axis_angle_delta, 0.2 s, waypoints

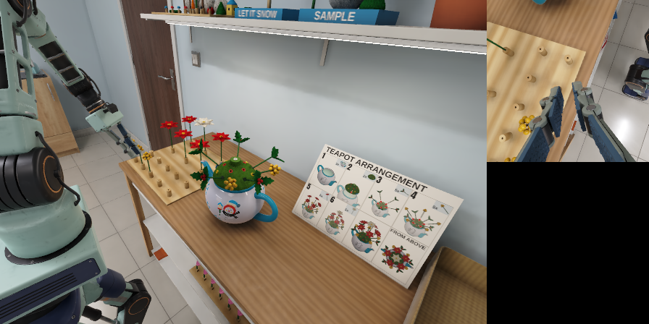R 294 348 210, 35 -34 -87, -76 -64 -5, 17. Base. Camera 136 -513 666, 54 65 -53, 78 -62 4

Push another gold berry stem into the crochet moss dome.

position: -0.9 4.7 -4.4; rotation: -0.45 -0.43 0.79 13.7
base: 0.0 0.0 0.0
